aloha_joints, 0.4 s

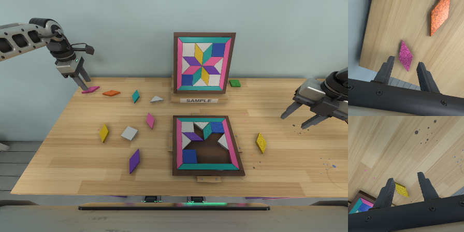R joints 55 88 -57 121 -92 89 -109, 330 -380 952, 0 0 -100, -63 -78 0, 47. L joints 88 46 -99 56 -85 80 -70, 554 394 905, 0 0 -100, -98 -18 0, 47. Torso joints 420. Base. Head 0 55. Camera 112 0 1282, 57 0 -82, 0 -100 0
[1.531, 0.798, -1.736, 0.969, -1.483, 1.400, -1.227, 0.43, 0.961, 1.539, -0.997, 2.115, -1.601, 1.553, -1.894, 0.43, 0.420, 0.000, 0.000, 0.000, 0.001, 0.960]

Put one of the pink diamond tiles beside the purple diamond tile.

[1.490, 0.779, -1.737, 0.940, -1.487, 1.360, -1.236, 0.43, 0.961, 1.539, -0.997, 2.115, -1.600, 1.552, -1.894, 0.43, 0.420, 0.000, 0.000, 0.000, 0.001, 0.959]
